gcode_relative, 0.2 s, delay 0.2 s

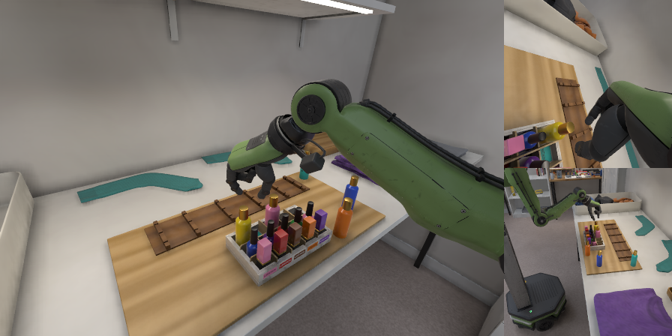R 534 -170 165, 13 -28 -95, 92 38 2, 17, tips 15 24 124, 15 70 126, 7 43 74, -10 41 66. Base. Camera 306 155 418, 51 -74 -45, -81 -58 3

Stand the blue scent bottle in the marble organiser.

G91 G1 X-15.3 Y-33.4 Z0.5 A0.6 B0.5 C-8.0 S17.9
